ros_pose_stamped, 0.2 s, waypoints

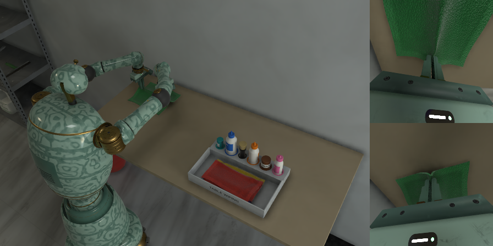R 656 -95 46, 1 0 -100, -100 6 -1, 4. L 668 109 47, 1 2 -100, -100 7 0, 4. Base. Camera -509 -1196 1379, 55 46 -70, 58 -81 -8
right_pose: {position: {x: 0.6563, y: -0.0946, z: 0.0457}, orientation: {x: -0.686, y: 0.728, z: -0.003, w: 0.006}}
right_gripper: {position: 0.0042}
left_pose: {position: {x: 0.6682, y: 0.1088, z: 0.0469}, orientation: {x: -0.680, y: 0.733, z: 0.004, w: 0.007}}
left_gripper: {position: 0.0044}
base: {forward: 0.0000, left: 0.0000, turn_left: 0.000}

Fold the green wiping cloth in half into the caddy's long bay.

right_pose: {position: {x: 0.6530, y: -0.0945, z: 0.0729}, orientation: {x: -0.686, y: 0.728, z: -0.003, w: 0.004}}
right_gripper: {position: 0.0000}
left_pose: {position: {x: 0.6650, y: 0.1088, z: 0.0751}, orientation: {x: -0.683, y: 0.730, z: 0.007, w: 0.004}}
left_gripper: {position: 0.0000}
base: {forward: -0.0001, left: 0.0000, turn_left: 0.000}
